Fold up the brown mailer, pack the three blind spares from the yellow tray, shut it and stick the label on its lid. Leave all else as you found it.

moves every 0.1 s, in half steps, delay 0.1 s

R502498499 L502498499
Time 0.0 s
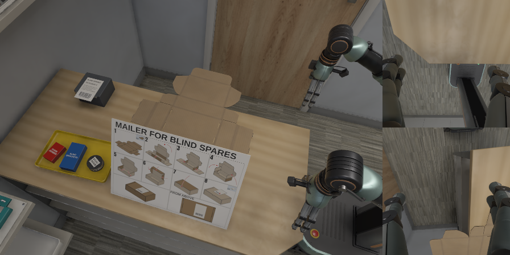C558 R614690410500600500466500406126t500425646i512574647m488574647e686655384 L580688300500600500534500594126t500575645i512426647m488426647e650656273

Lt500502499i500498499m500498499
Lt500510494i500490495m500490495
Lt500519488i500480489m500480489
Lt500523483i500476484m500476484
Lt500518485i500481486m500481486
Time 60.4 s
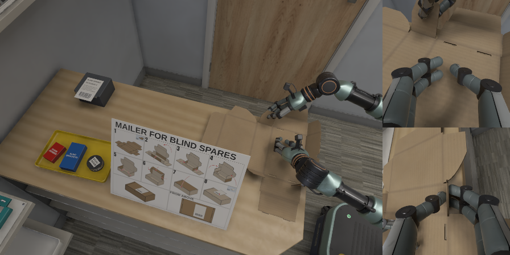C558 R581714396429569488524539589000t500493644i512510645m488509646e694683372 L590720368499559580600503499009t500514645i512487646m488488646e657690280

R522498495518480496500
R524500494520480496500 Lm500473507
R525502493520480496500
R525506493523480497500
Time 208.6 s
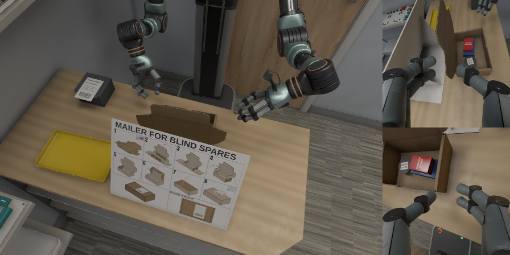C558 R459697411526580447405532503031t500476646i512524647m488524647e459687511 L536659362418558497521534592032t500525645i512476646m488476647e591656437

hold
hold
R512506465501498496500 L463498488
R521516427500496490500 L428498473
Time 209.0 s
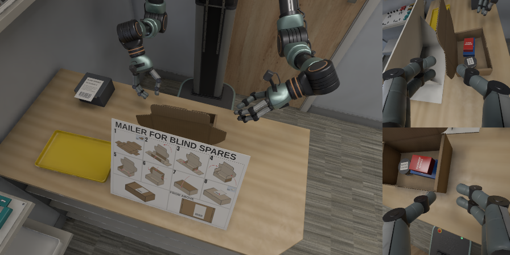C558 R460697409527580447406533502031t500476646i512524647m488524647e460687509 L534659362418558497521534592032t500525645i512476646m488476647e588655436

R525520406500494488500 L416506475t500496499i500502499m500503499
R524524410500494488500t500501500i500499500m500499500 L423514490t500497500i500503500m500503500
R521538435501496492500t500504499i500496499m500497499 L436518506t500497499m500503499
R512554467499498496500t500504500i500496500m500496500 L448516516t500492498i500507499m500507499
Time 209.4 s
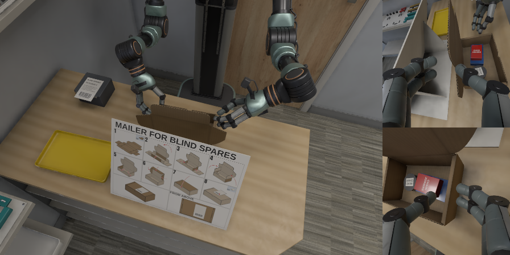C558 R465704390536578449409541499029t500477645i512523647m488523647e461682495 L517662358418558498521534592027t500522645i512479646m488478646e577653435

R504558489t500504499i500496499m500497499 L451518519t500496500i500504500m500504500
R500552500t500510497i500493498m500492498 L450520517t500498501i500504501m500503501
R498532502t500504500i500496500m500496500 L467512510t500499502i500503501m500503501
R498508502t500502501i500497501m500497501 Lt500497501i500504501m500504501
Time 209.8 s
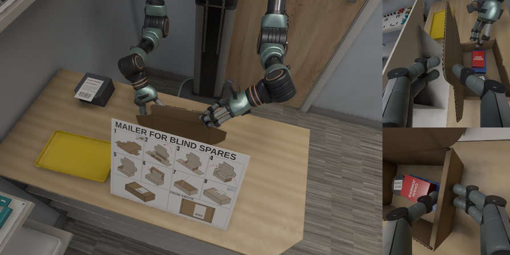C558 R466714389537578449409542498015t500484644i512516645m488516645e462682496 L508665361418558497521534592018t500518645i512483647m488482647e571655437

Rt500496501i500498501m500498501 Lt500496500i500505500m500505500
R501494504t500497501i500496501m500496501 Lt500495500i500506500m500505500
Ri500495500m500495500 Lt500495500i500506500m500506500
R499496504i500495500m500495500 Lt500495500i500506500m500505500
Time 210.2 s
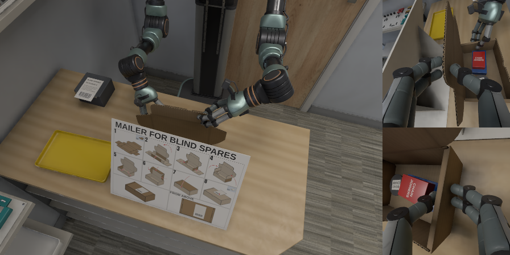C558 R466714389536578449409541498016t500481645i512515647m488515647e462682496 L508665361418558497521534592008t500514645i512488647m488487647e571655437

Rt500502499i500498499m500498499 Lt500495500i500506500m500506500
Rt500506498i500496498m500496498 Lt500500499i500501500m500506500
Rm500497498 Lt500494497i500507497m500504498
Rt500505499i500495499m500496499 Lt500486493i500513494m500508495
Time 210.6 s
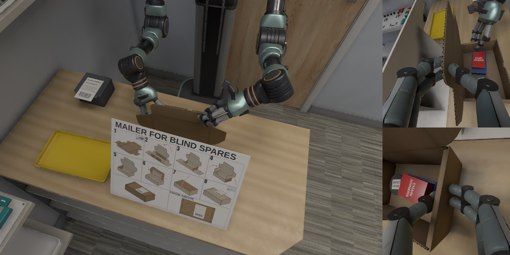C558 R466714389536578449409541498011t500483645i512512646m488512646e461682496 L508665361418558497521534592002t500512646i512490648m488494647e571655437

Rt500505498i500495498 L501500506496500501500t500479489i500518491m500512492
R500496502t500506498i500494498m500495498 L504502522484500503500i500518491m500511494
Rt500507498i500494498m500494498 L509506539471502505500t500481490
Rt500508498i500493498 L510510543463502509500i500518491
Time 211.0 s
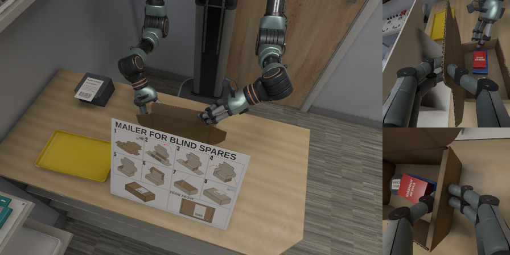C558 R466714389536578449409541498010t500484645i512511646m488511646e462682496 L509666364417555491520544587000t500509644i512491647m488497644e572662442

Rt500509497i500492497m500493498 L509516537461500509500
Rt500510496i500491496m500492497 L508520531461500509500i500519491
Rt500511496i500490496m500491496 L507522527463502507500
L506526521463502507500
